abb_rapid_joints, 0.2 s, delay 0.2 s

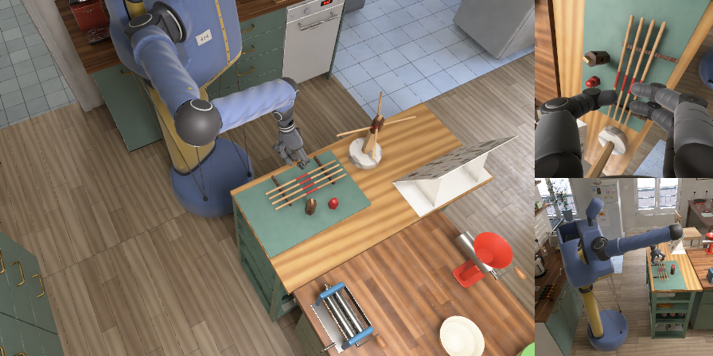R joints 110 30 -121 127 -68 -20 16, 677 -133 1063, 37 -6 -93, -91 19 -37, 18, tips 0 -21 159, 15 20 161, -15 20 160. Torso joints 838. Base. Camera 1073 -910 2419, -29 42 -86, 80 60 3
MoveAbsJ [109.8,29.8,-121.1,127.4,-68.4,-20.2,15.7], vmax, fine, tool0;
g_MoveTo 18.4;
Set_thumb [0.0,-21.0,158.9];
Set_index [15.2,19.5,160.5];
Set_middle [-15.2,20.3,160.4];
Set_torso [838.0];
Set_base [0.0,0.0,0.0];

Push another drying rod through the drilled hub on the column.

MoveAbsJ [105.9,31.4,-126.2,132.5,-72.0,-26.6,31.1], vmax, fine, tool0;
Set_index [15.2,19.6,160.5];
Set_middle [-15.2,19.6,160.2];
Set_torso [839.4];
Set_base [-0.1,0.0,0.0];
